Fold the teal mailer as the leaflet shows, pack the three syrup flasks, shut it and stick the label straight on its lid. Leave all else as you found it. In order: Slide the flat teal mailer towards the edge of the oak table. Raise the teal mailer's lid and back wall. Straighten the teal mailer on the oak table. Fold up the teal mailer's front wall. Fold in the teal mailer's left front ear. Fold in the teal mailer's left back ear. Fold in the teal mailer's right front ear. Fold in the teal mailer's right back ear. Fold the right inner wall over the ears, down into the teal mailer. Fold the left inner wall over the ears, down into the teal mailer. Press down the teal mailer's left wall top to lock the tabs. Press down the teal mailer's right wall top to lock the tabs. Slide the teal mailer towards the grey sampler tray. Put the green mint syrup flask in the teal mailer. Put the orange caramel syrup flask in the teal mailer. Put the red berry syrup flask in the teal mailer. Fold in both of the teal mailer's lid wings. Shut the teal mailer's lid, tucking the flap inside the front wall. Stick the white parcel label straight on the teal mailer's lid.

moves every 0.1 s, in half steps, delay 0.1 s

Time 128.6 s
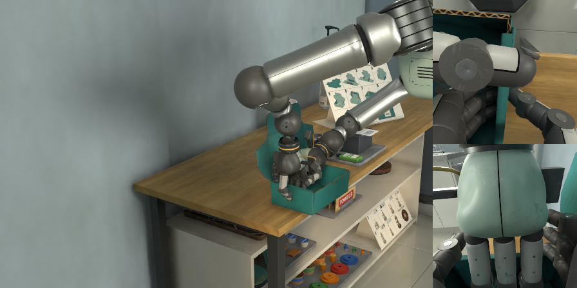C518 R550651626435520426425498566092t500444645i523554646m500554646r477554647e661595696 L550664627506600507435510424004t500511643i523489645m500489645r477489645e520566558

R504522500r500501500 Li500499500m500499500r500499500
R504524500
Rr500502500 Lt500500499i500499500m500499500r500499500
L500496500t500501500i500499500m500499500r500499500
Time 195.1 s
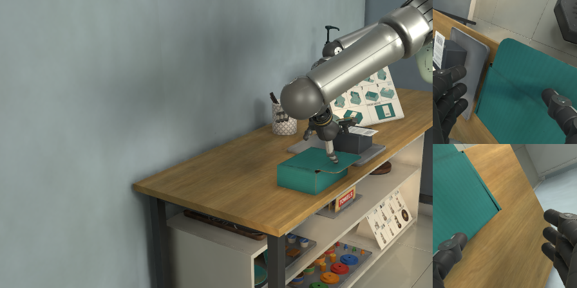C518 R557633686454568443425436485092t500444645i523554647m500554647r477554647e658557745 L593641671542575552475564428091t500555645i523446647m500446647r477446647e548574561

R487512481
hold
R505498502500500500500 Lt500503500
Lt500503499
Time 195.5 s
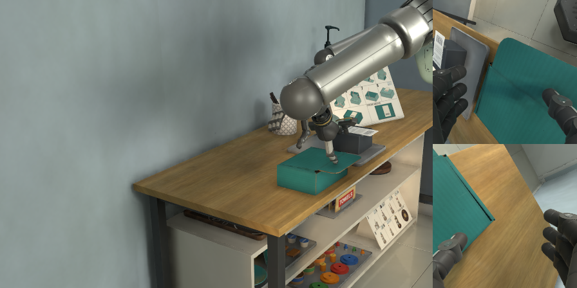C518 R554636682453567442425436486092t500444645i523554647m500554647r477554647e656558743 L593641671541575552475564428092t500556645i523446647m500446647r477446647e548574561

hold
R500510500500502500500 L506502493501500497500t500502499
R497530503e493514490 L511506486503502497500
R500540504500502500500e491516489 L516510482505502496500
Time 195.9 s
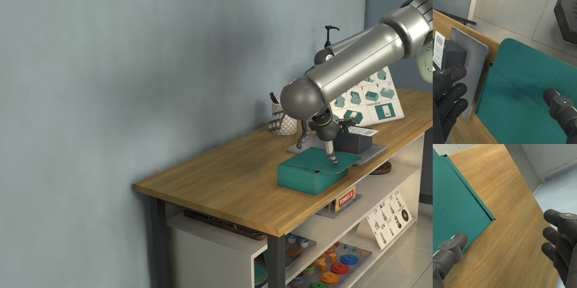C518 R553638683453567443424436487092t500444645i523554647m500554647r477554647e655560742 L593642671542574552475565428093t500557645i523446647m500446647r477446647e548574560

R500536504 L516512482505500496500
R499530503 L518512481505502496500t500501500
R501522502 L516512482505502498500
R503514501 L511520484507502495500
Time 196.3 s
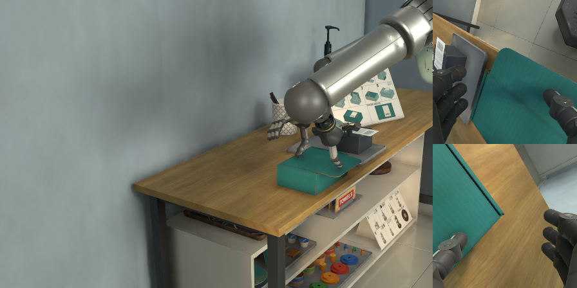C518 R553645683453567443424436487091t500445645i523554647m500554647r477554647e654563741 L596644667545571554476568431092t500556645i523446647m500446647r477446647e550575555

R502514499501502502500 L499528492511500491500
Rt500496500 L490534498512500488500e510508487
Rt500495500 L487534501512500488500
Rt500494500 L485530505513498490500t500505500
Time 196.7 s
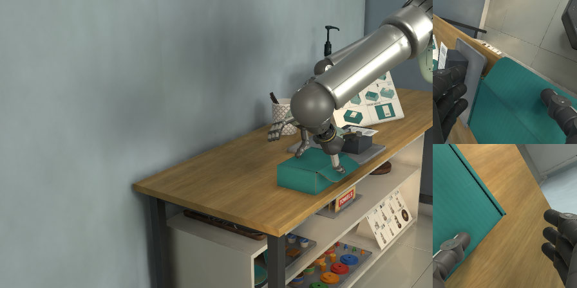C518 R553645684453568443424437487088t500448645i523554647m500554647r477554647e654563740 L596649665550564559480574436090t500553645i523446647m500446647r477446647e552577552

Rt500492500 L480526509513498490500t500506500
L477518512510500493500
Rt500491500 L475508518t500506500
Rt500491500 L478504519t500507500
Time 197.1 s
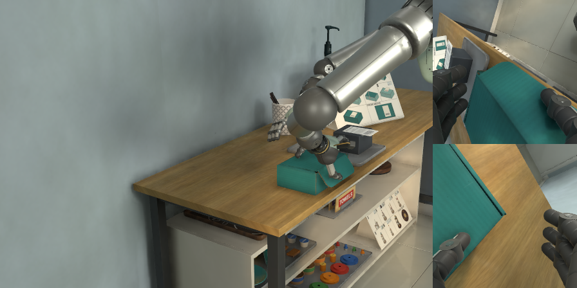C518 R553645684453568444424437487088t500449645i523554647m500554647r477554647e653563740 L593653667554556563485580441089t500553645i523446647m500446647r477446647e553579553

R505510498t500488499
Rt500486499 Lt500508499
Rt500485499
Rt500484498 L501502497t500508499
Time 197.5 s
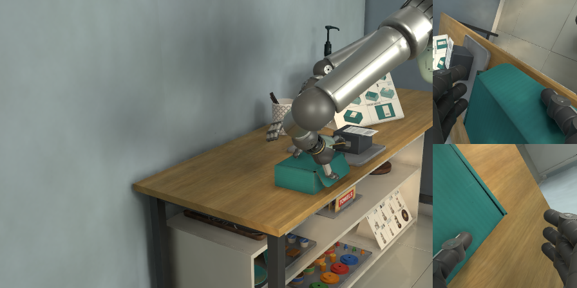C518 R552645684452567444425436487087t500450646i523554647m500554647r477554647e654563740 L591653668554556563486580441091t500554645i523446647m500446647r477446647e553579554

Rt500483498 L512504488t500508499
Rt500482497 L521504482t500508499
Rt500481497 L526500480
R506502499 L529490476t500503499
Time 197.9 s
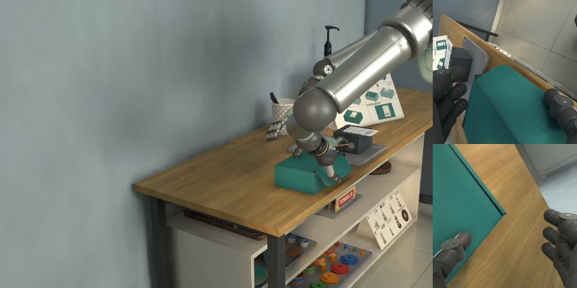C518 R552645684452567443425435487088t500449646i523554647m500554647r477554647e654563740 L594654665553556563485580442096t500560645i523446647m500446647r477446647e554579550

R501488506t500481496 L529476476
R488484516t500482496 L527464482t500498500
R473488527 L517456490t500495501
R469500529t500495499 L509452496t500495501
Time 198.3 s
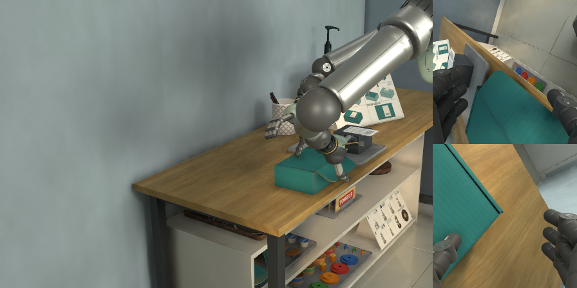C518 R550643686452567443424436487104t500433643i523554647m500554647r477554647e652561740 L600648661553556564485580442097t500561644i523446647m500446647r477446647e554576545

R474514525t500500499 L504450498
R483532516t500503501 L502462499t500497500
R493546505t500504501 L503482501
R504544498t500503502
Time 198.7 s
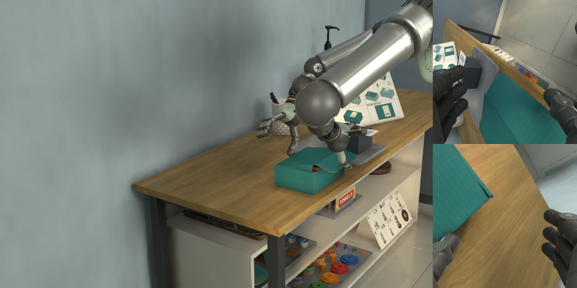C518 R544646691453568443424436487100t500436643i523554647m500554647r477554647e647564735 L600640660553556564485580442093t500557645i523446647m500446647r477446647e553573543

Rt500504502
Rt500505501
Rt500506501
hold
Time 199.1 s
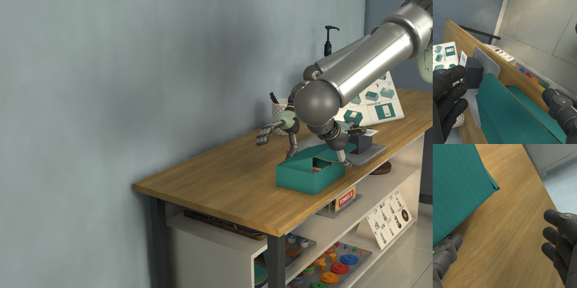C518 R544651691452567443424436487097t500440645i523554647m500554647r477554647e647565735 L600639660553556564485580442092t500556645i523446647m500446647r477446647e553573543

hold
Rt500502500 L501500502
hold
hold
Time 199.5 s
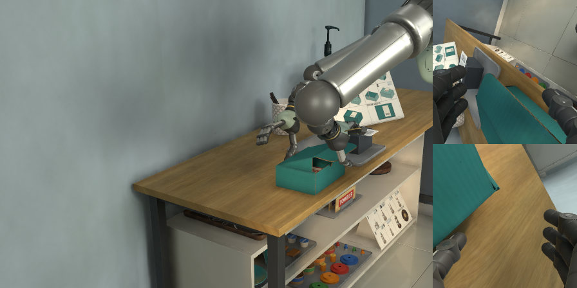C518 R544651691452567443424436487093t500444645i523554647m500554647r477554647e647565735 L600640660553556564485580442092t500556645i523446647m500446647r477446647e553573543

R504498498 L503498501
R505500491500496500500 L499492507500502500500
R504502485500492500500 L497486512500506500500
R502500490500494500500 L496484515500508500500
L496486515500508500500
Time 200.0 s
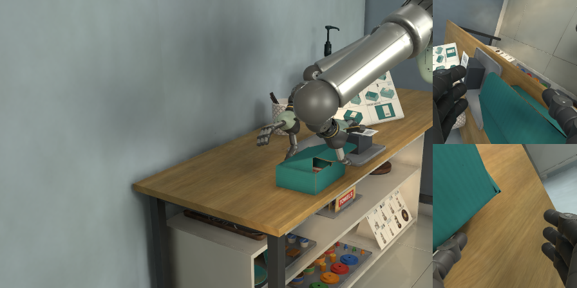C518 R545651689454567442425436485093t500444645i523554647m500554647r477554647e646565734 L599638662555556562484580443092t500556645i523446647m500446647r477446647e552573546

R504498498 L496498511
L495512509
L493522510
L490526511501498502500
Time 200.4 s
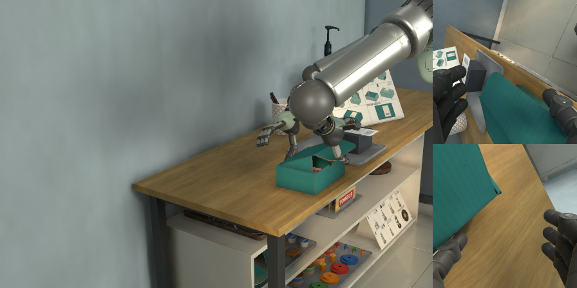C518 R544651689454567442425436484092t500444645i523554647m500554647r477554647e646565733 L598638664557556560482580443092t500556645i523446647m500446647r477446647e552574549

L484524514501494502500e499506512
L481520517501492502500
L474510520503490501500
L472502521503490501500
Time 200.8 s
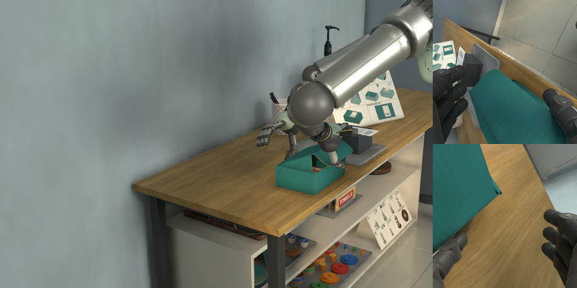C518 R544651689455567442425436484092t500445645i523554647m500554647r477554647e646565733 L594644667553556564486580441093t500557645i523446647m500446647r477446647e552575550

L471496524
L471496524501498502500
L469494524t500499501
L472494526499500503500
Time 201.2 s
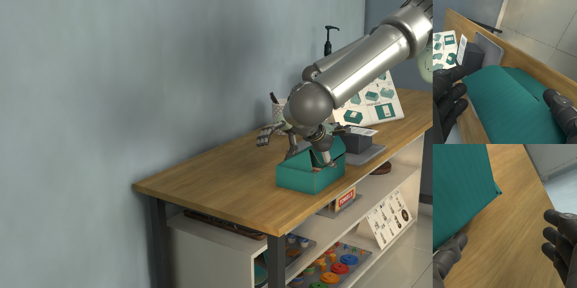C518 R544651689455567442425436484092t500445645i523554647m500554647r477554647e646565733 L588643671551556565488580441093t500557645i523446647m500446647r477446647e551576553

L477496523492498506500t500498501
L486500522483496510500
Rt500498500 L493504523476494515500
Rt500498499 L495506524473494518500m500502500
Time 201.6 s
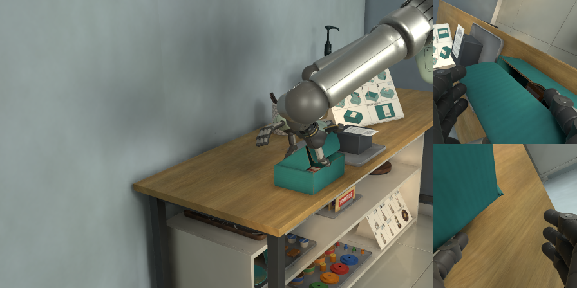C518 R544651690454567442426435483091t500445645i523554647m500554647r477554647e645565733 L585644676546566559487571431099t500558645i523446647m500442646r477446647e549575560

Rt500497499 L498508521470496522500t500496500m500505501
L500508520471496524500t500495500m500506501
L503508516471498524500m500506501
L501512513471498524500t500495500i500498500m500506501
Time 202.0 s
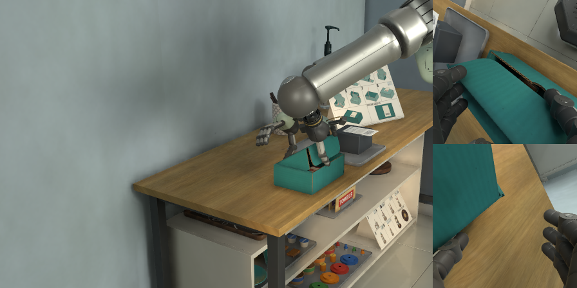C518 R544651690454567442426435483091t500446645i523554647m500554647r477554647e645565733 L587645678537581546482555418095t500557645i523448647m500443646r477446647e546575574

Rt500496500 L501512508473496523500e492484586
Rt500495499 L502510504475496522500i500495500m500505501e497486578
Rt500494499 L499506503483498516500t500499500i500494499e499492553
L496504502492498508500m500507501
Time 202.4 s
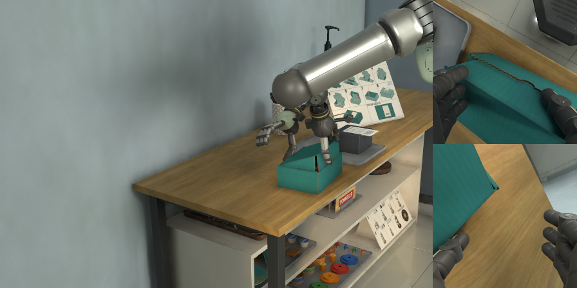C518 R544651689454567441426435483090t500446645i523554647m500554647r477554647e645565733 L589647679525592531477537410092t500554645i523449647m500444646r477446647e545573588

Rt500493499 Li500494499
Lt500501500i500494499
R505498498498500496500t500493499 L494504501497496503500i500493499m500508502
R496478502498490496500t500493499 L501510506490488507500
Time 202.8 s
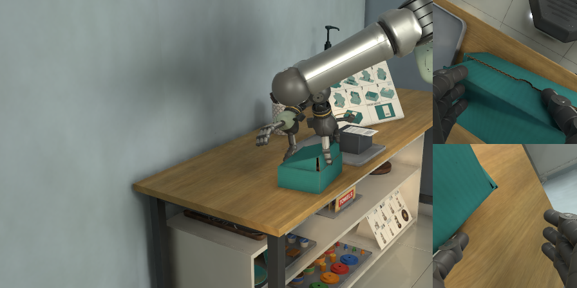C518 R544651689454567441426435484091t500446645i523554647m500554647r477554647e645565733 L589648679524592531477536410093t500554645i523448647m500444646r477446647e545573588

R490456513499482498500t500493499 L507516510483480510500i500492499m500509502
R508444542500486500500t500497499e490454511 L510522509483480510500t500501500m500509501
R539442568t500502500e528448544 L511522504488484507500i500498500
R562444580502498499500t500504501e553454555 L507522497493488503500t500501500i500503500m500503500
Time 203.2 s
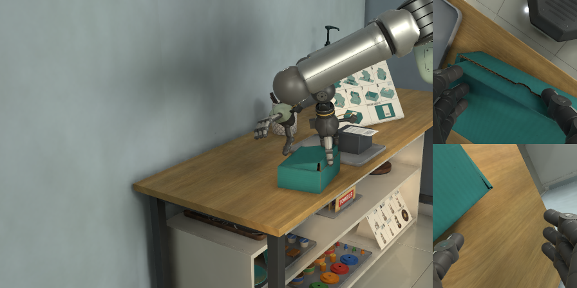C518 R545642695461567437427436476097t500440644i523554647m500554647r477554647e645555737 L589651681515596524487526404087t500555645i523441646m500450647r477446647e548574598

R573448577504496500500e561458554 L504522489i500504501m500501500
R583462570509494500500e564458551 L501524487498496501500
R593478562515492500500 L498524486m500500499
R602492558522488499500t500501500 Li500501500m500499500r500502500
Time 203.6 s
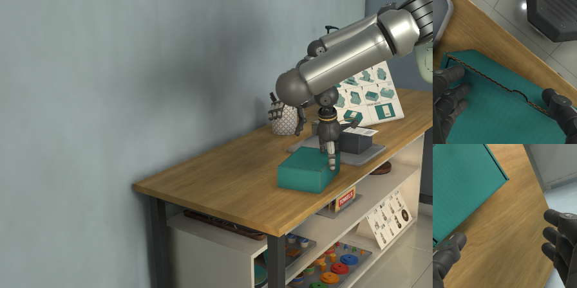C518 R561632712462570440428437471093t500443645i523554647m500554647r477554647e661546749 L590656679513597522492524403087t500555645i523445647m500450647r477443646e549576596

R607500555526486499500 L499508494497498499500m500497500
R607504555527486501500 L498506496497498499500m500498500r500506501
R608502553527486501500e576458523 Lm500498500r500507501
R608502553526486499500 Lm500498500r500509501
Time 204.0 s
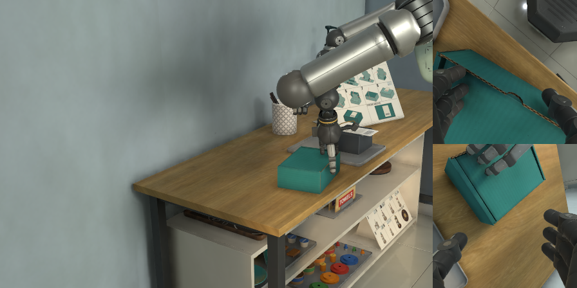C518 R585633725467581451433443452092t500444645i523554647m500554647r477554647e679537756 L590657678513596524492525403090t500555645i523446647m500448647r477441646e549577595

R608500553526486499500 Lm500498500r500509501
R608502553526486499500 Lr500510501
R600502548526486499500 Lr500511502
R560500526515492500500 Lr500512502
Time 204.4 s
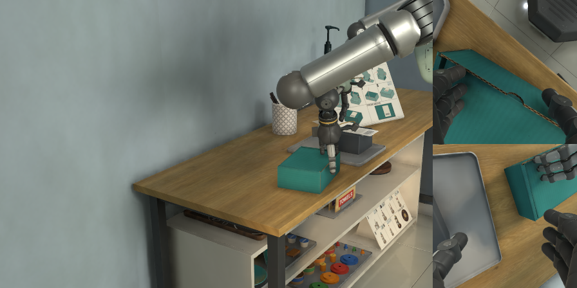C518 R609634737471589465439454436092t500444645i523554647m500554647r477554647e698532758 L590657679513596524492525404091t500555645i523446647m500446647r477442646e549577595

R520498506
R499500498502500499500 Lr500513502
hold
Lr500514502
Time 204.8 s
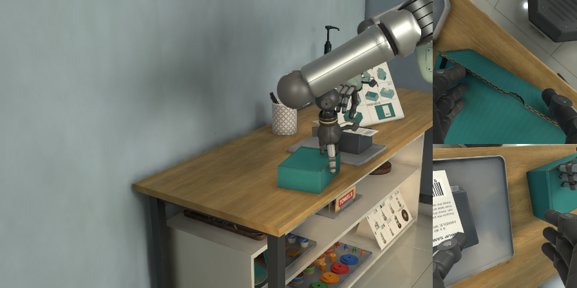C518 R614634739472591468440457432092t500444645i523554647m500554647r477554647e700531758 L590657679513596524492525404092t500555645i523446647m500446647r477442646e549577595

Lr500515501
hold
Lr500516501
R498496496
Lr500516501
R498498496 Lr500517501
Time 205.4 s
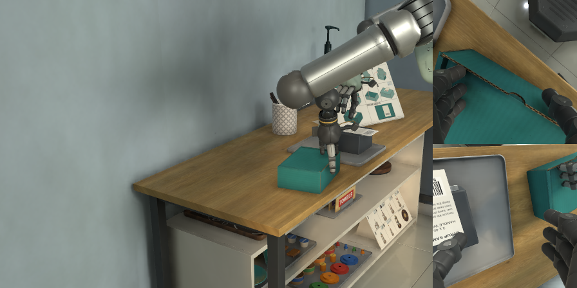C518 R614633739472591468440458432092t500444645i523554647m500554647r477554647e700531758 L590657679513596524492525404092t500555645i523446647m500446647r477443646e549577595

hold
Lr500517501
R514498496498508505500t500503500i500498500m500497500r500497500e525502498 L499492492t500498500i500503500m500503500r500509501
R534500494496524515500t500506500i500494500m500494500r500493500e579510496 L500468491t500494500i500506500m500507500
